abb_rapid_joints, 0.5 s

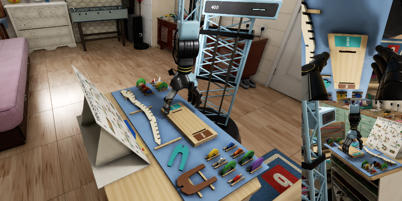R joints 11 60 4 117 -39 5 -115, 577 -67 848, -1 0 -100, -82 57 1, 131, tips 0 -78 176, 30 76 178, 0 76 178, -30 76 179. Torso joints 727. Base. Camera 1263 129 1348, -74 -38 -56, -46 89 -1
MoveAbsJ [11.1,59.7,4.0,116.9,-39.2,5.2,-115.4], vmax, fine, tool0;
g_MoveTo 131.3;
Set_thumb [0.0,-78.3,176.1];
Set_index [30.3,76.2,178.2];
Set_middle [0.0,76.2,178.2];
Set_ring [-30.3,76.5,178.6];
Set_torso [726.9];
Set_base [0.0,0.0,0.0];

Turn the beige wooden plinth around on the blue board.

MoveAbsJ [10.5,59.4,6.5,114.4,-38.2,8.7,-114.7], vmax, fine, tool0;
g_MoveTo 131.7;
Set_thumb [0.0,-78.3,176.2];
Set_index [30.3,77.1,178.0];
Set_middle [0.0,77.1,178.0];
Set_ring [-30.3,77.4,178.0];
Set_base [0.3,0.0,0.0];
